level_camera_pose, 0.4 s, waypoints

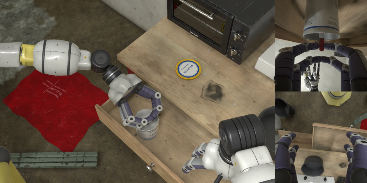R 184 1083 359, 0 100 0, -80 0 60, 202, tips 29 -117 235, 29 116 235, -29 116 235, -29 -116 235. L -36 1274 688, 63 43 -65, 72 0 70, 13, tips 29 20 210, 29 -19 210, -29 -10 209, -29 10 209. Camera 1263, -7 83 55, 100 8 0
R546771340500600500420500560202t500500500i500500500m500500500r500500500 L491818422563543435572500570013t500500500i500500500m500500500r500500500

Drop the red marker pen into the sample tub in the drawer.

L491818422563543435572500569022t500506500i500495501m500494500r500506501
